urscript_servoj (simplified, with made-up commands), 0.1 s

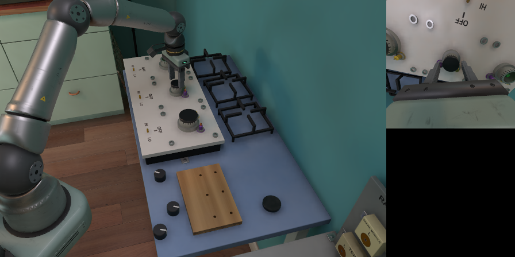R joints -16 53 -34 73 30 63 6, 676 -34 117, 0 0 -100, 45 89 0, 53. Torso joints 558. Base. Camera -192 -582 854, 63 35 -69, 48 -88 0
servoj([-0.2781, 0.9210, -0.5942, 1.2706, 0.5222, 1.1012, 0.0996])
rq_move(132)
set_torso([0.558])
set_base([0.000, 0.000, 0.0000])

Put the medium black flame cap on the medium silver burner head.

servoj([-0.2864, 0.8828, -0.6351, 1.3038, 0.5263, 1.1157, 0.0743])
set_base([0.000, 0.000, 0.0002])
